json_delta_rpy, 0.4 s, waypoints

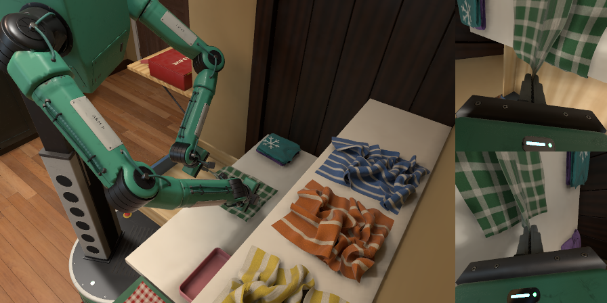R 628 -46 871, 32 61 -73, 35 64 69, 2. L 414 75 865, 28 54 -79, -37 -70 -61, 2. Base. Camera 649 -884 1812, -12 75 -66, 98 18 3

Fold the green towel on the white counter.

{"right": {"position": {"x": -16.1, "y": -28.9, "z": -46.7}, "rotation": {"roll": 2.2, "pitch": -1.4, "yaw": -0.4}, "grip": 0.00}, "left": {"position": {"x": -17.9, "y": -30.1, "z": -43.1}, "rotation": {"roll": 3.8, "pitch": -1.9, "yaw": -0.4}, "grip": 0.00}}
